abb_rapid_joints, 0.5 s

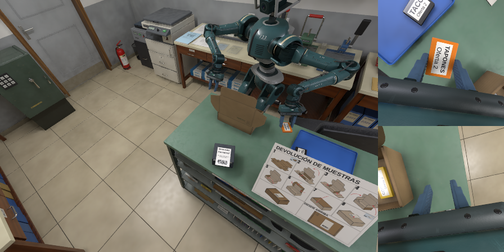R joints 98 6 -103 88 82 -66 54, 490 81 991, 30 17 -94, 52 -86 1, 36. L joints 95 121 -104 127 61 -76 75, 244 557 964, 18 34 -92, 90 -44 1, 49. Torso joints 433. Base. Camera 936 984 1786, -16 -62 -76, -93 36 -10
T_ROB_R: MoveAbsJ [97.8,5.8,-103.3,87.8,81.5,-65.6,54.3], vmax, fine, tool0;
T_ROB_R: g_MoveTo 36.1;
T_ROB_L: MoveAbsJ [94.6,120.7,-103.9,127.3,60.6,-76.3,75.1], vmax, fine, tool0;
T_ROB_L: g_MoveTo 49.3;
Set_torso [433.4];
Set_base [0.0,0.0,0.0];

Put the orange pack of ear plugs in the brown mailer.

T_ROB_R: MoveAbsJ [97.9,5.9,-103.3,87.8,81.6,-65.6,54.2], vmax, fine, tool0;
T_ROB_L: MoveAbsJ [94.0,107.1,-105.1,137.8,59.2,-78.1,80.7], vmax, fine, tool0;
T_ROB_L: g_MoveTo 46.8;
Set_base [0.1,-0.2,0.0];
